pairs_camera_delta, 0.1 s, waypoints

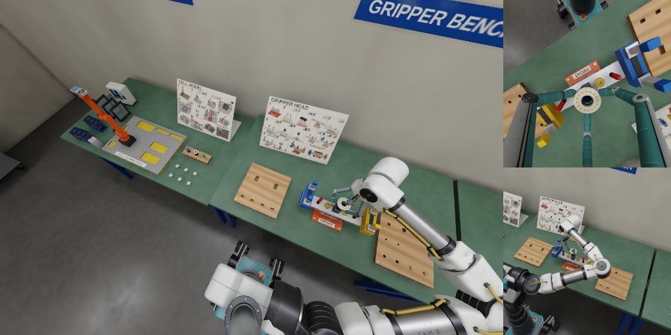R 395 155 794, 1 47 88, -10 -88 47, 51, tips 0 -31 199, 28 16 199, -27 17 200. Base. Camera 972, -1 -47 -88

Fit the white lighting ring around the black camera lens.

position x=+0 y=+2 z=+5 grip=-15 thumb thumb_x=+0 thumb_y=+10 thumb_z=-2 index index_x=-14 index_y=-7 index_z=-4 middle middle_x=+14 middle_y=-9 middle_z=-4 | base forward=+0 left=+0 turn_left=+0.0
